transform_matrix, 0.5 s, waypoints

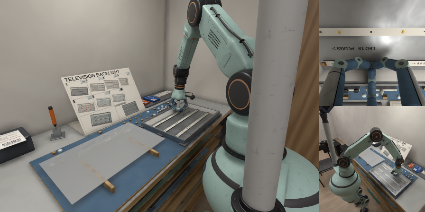R 408 -312 24, 0 0 -100, 51 86 0, 6, tips 0 -12 132, 10 5 132, -9 5 133. Base. Camera -83 498 440, 58 -73 -37, -78 -62 1
matrix: -0.861 0.508 -0.001 0.408 0.508 0.861 0.001 -0.312 0.001 0.000 -1.000 0.024; gripper: 0.006; thumb: 0.000 -0.012 0.132; index: 0.010 0.005 0.132; middle: -0.009 0.005 0.133
base: 0.000 0.000 0.000

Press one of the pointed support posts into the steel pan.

matrix: -0.861 0.508 -0.002 0.408 0.508 0.861 0.001 -0.312 0.002 0.000 -1.000 0.009; gripper: 0.000; thumb: 0.000 -0.005 0.127; index: -0.001 0.000 0.125; middle: 0.002 -0.001 0.124
